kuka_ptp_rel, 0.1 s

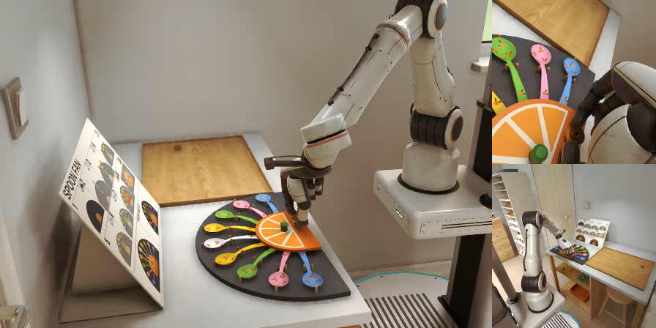R joints -40 23 101 -59 97 108, 503 215 29, 0 0 -100, 6 -100 0, 9, tips 24 43 154, 26 86 156, 9 61 92, -14 58 83, -31 58 75. Torso joints 387. Base. Camera 732 1252 627, -10 -91 -39, -99 12 -2

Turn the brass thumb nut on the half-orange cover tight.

PTP_REL {A1 -0.40, A2 -3.41, A3 4.60, A4 -1.29, A5 -7.61, A6 -3.97}
GRIP(11.7)
SET_index({index_x -0.6, index_y 1.9, index_z 0.2})
